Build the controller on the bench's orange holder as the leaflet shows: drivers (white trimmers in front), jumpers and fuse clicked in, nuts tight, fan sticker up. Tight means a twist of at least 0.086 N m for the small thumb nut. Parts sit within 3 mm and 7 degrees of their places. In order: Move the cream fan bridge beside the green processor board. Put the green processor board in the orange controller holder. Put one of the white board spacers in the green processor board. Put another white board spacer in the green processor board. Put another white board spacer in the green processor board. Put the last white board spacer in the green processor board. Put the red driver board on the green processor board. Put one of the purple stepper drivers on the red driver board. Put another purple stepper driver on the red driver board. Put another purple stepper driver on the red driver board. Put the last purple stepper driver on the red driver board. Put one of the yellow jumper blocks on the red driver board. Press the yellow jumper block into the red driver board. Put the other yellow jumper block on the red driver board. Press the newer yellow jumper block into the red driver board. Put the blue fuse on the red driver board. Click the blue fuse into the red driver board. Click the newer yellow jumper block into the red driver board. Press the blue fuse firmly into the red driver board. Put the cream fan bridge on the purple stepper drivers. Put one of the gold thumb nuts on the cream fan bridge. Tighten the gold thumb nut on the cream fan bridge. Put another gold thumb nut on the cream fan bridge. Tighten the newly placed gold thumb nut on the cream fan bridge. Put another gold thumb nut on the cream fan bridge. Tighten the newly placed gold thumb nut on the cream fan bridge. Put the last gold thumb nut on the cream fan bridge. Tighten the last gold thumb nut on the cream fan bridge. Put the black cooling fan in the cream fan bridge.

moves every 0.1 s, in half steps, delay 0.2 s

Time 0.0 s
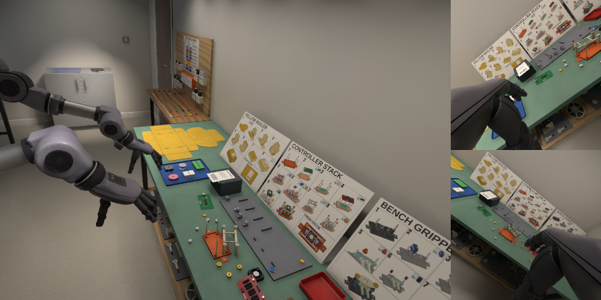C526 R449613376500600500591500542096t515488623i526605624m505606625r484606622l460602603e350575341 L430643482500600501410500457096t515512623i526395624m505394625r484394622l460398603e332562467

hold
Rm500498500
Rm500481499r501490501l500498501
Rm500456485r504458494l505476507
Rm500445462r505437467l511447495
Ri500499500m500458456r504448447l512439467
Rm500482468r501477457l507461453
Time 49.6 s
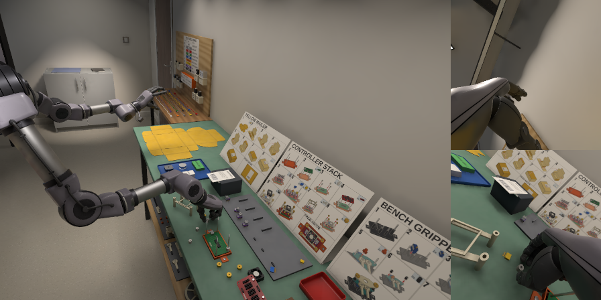C526 R497678454500600500578500562020t515530624i522564626m505564625r489540566l473538559e410623394 L416611623562523575466594500096t515512623i526395624m505394625r484394622l460398603e319605535

Rt500504500i499494500m500495500
Rt500504500i499494500m500495500
Rt500504500i499494500m500495500
Rt500499500i500498499m500494500
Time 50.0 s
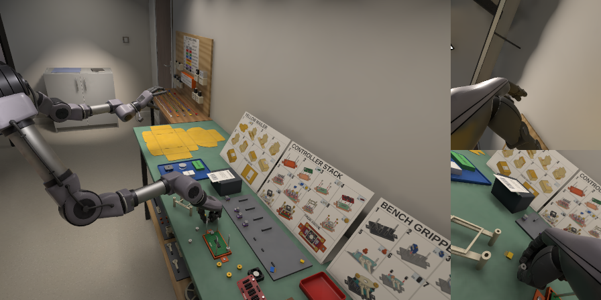C526 R497679454500600500578500562009t515534624i521558626m505558626r489540566l473538559e410624395 L416611623562523575466594500096t515512623i526395624m505394625r484394622l460398603e319605535

R498498500t501502500i500496499m500499500
R498490500t501507498i500495498m500499498r500500499
R500476500t502513496i499493498m500498497r500500497l500500498
R502454500t502514495i499492497m500496497
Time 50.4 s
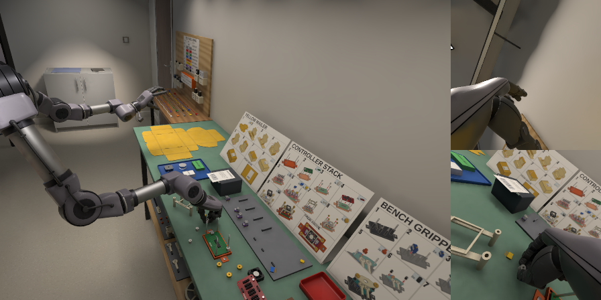C526 R497679454500600500578500562006t515534625i521556626m505553626r489540566l473538559e410624395 L416611623562523575466594500096t515512623i526395624m505394625r484394622l460398603e319605535

R502436498m500496499r500500497l500500497
R501428494500502502500t502511497i499491497r500500497
R504428485500508502500l500500498
R508434465500518500500r500500497l500500498
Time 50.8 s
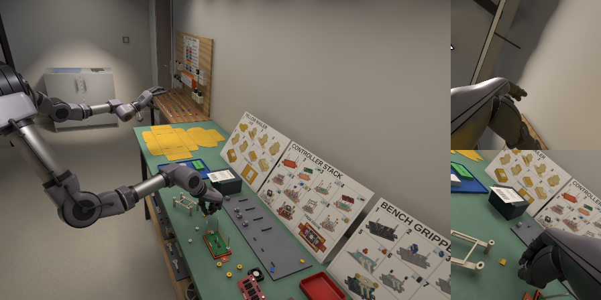C526 R497668453500600500578500562003t515537624i521556626m505553624r489540562l473538556e411622391 L416611623562523575466594500096t515512623i526395624m505394625r484394622l460398603e319605535

R511452442500528500500
R518472417500540502500r500501497l500501498
R522488401498550502500
R523496392498556500500r500501498l500501498
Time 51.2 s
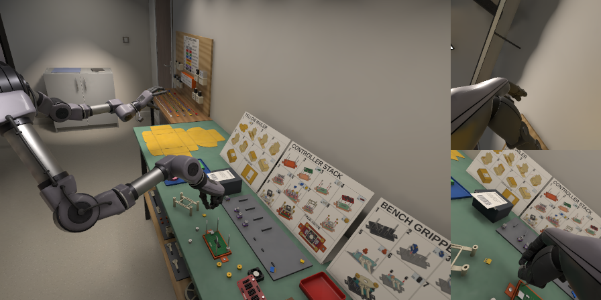C526 R499655444500600500587500549003t514536624i521555626m505553625r489540559l473538554e415617381 L416611623562523575466594500096t515512623i526395624m505394625r484394622l460398603e319605535

R523500392500556498500
R521500405500548500500
R518500419500540500500r500501499l500501499
R513502444500530500500
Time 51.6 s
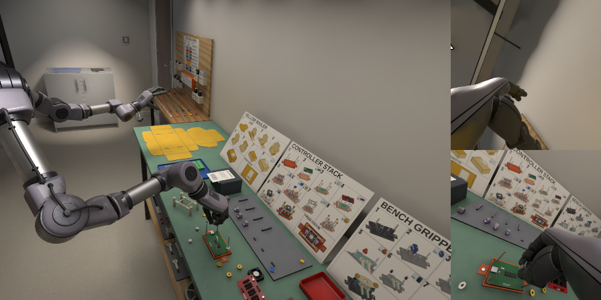C526 R504655421500600500599500511003t514536624i521555626m505553625r488541557l473539552e417608365 L416611623562523575466594500096t515512623i526395624m505394625r484394622l460398603e319605535

R506506467500518500500
R502512486498508500500
R500516496498502500500
hold
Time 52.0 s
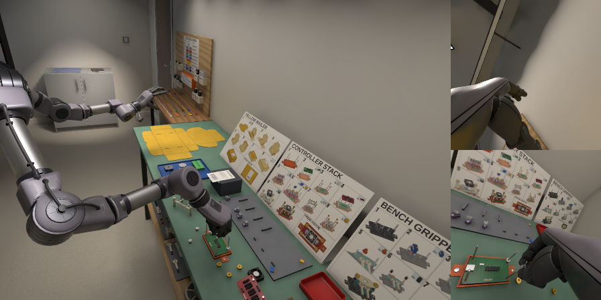C526 R506655411500600500600500491003t514536624i521555626m505553625r488542556l472540551e418602359 L416611623562523575466594500096t515512623i526395624m505394625r484394622l460398603e319605535

R500504500
hold
R500500500
hold
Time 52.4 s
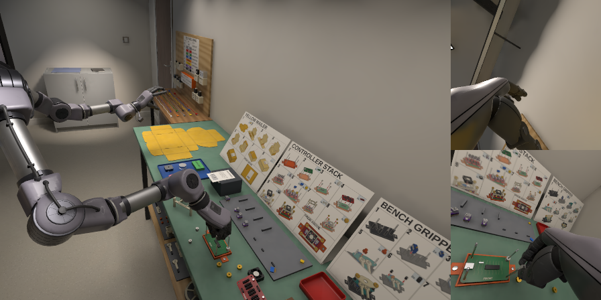C526 R506657410500600500600500491003t514536624i521555626m505553625r488542556l472540551e418603360 L416611623562523575466594500096t515512623i526395624m505394625r484394622l460398603e319605535

R502502500
R502504502500500498500
R502504502
R502506500
R502506498
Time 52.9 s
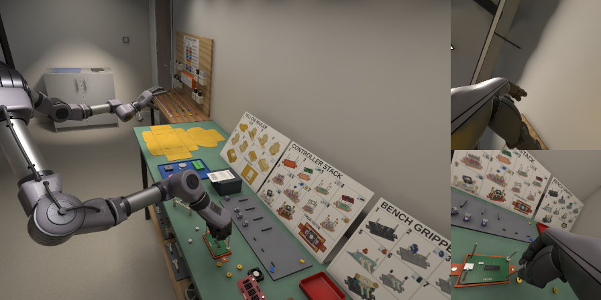C526 R506658411500600500600500491003t514536624i521555626m505553625r488542556l472540551e417604360 L416611623562523575466594500096t515512623i526395624m505394625r484394622l460398603e319605535

hold
R500506500
R500506500
hold
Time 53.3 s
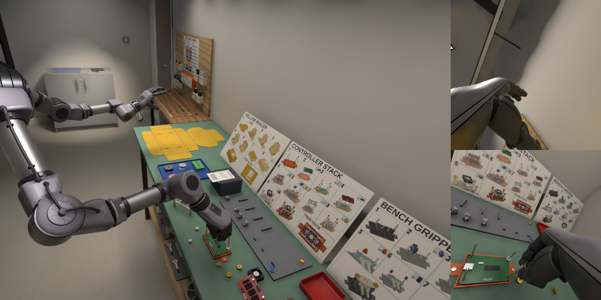C526 R507659411501600500600499491003t514536624i521555626m505553625r488542556l472540551e417605361 L416611623562523575466594500096t515512623i526395624m505394625r484394622l460398603e319605535

hold
R500506500
R500512500
R500512498
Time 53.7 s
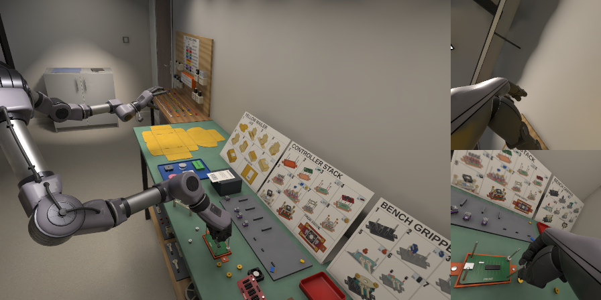C526 R507659411501600500600499491003t514536624i521555626m505553625r488542556l472540551e417605361 L416611623562523575466594500096t515512623i526395624m505394625r484394622l460398603e319605535

R500508498
R500506500
hold
hold
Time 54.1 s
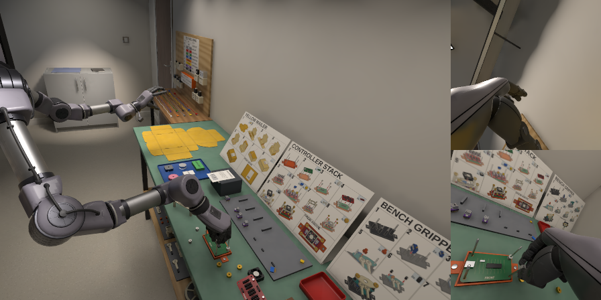C526 R506662411501600500600499491003t514536625i521555626m505553625r488542556l472540551e416607362 L416611623562523575466594500096t515512623i526395624m505394625r484394622l460398603e319605535

hold
R502508498
R500516498
R500528500
R502538500
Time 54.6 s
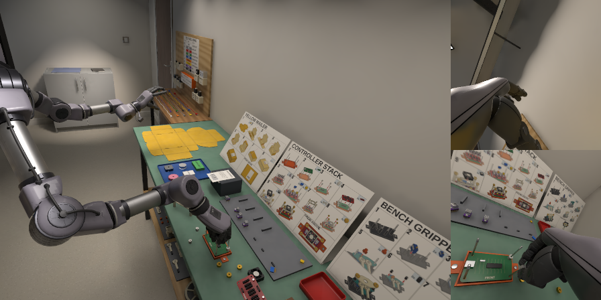C526 R506662411501600500600499491003t514536625i521555626m505552625r488542556l472540551e415608363 L416611623562523575466594500096t515512623i526395624m505394625r484394622l460398603e319605535

R500544500
R500542498
R500534498
R500524500
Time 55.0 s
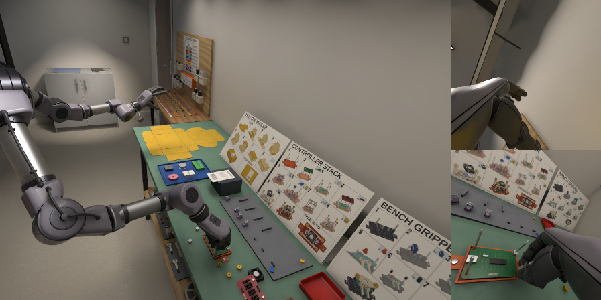C526 R506670411500600500600500491003t514536625i521555626m505552625r488542556l472540551e413612367 L416611623562523575466594500096t515512623i526395624m505394625r484394622l460398603e319605535

R500512500
R500506498t502510497i500495498m500498499r500501500
Rt501503499i500498499m500499499r500501500
R500502500t500499500i500501500m500501500r500499500
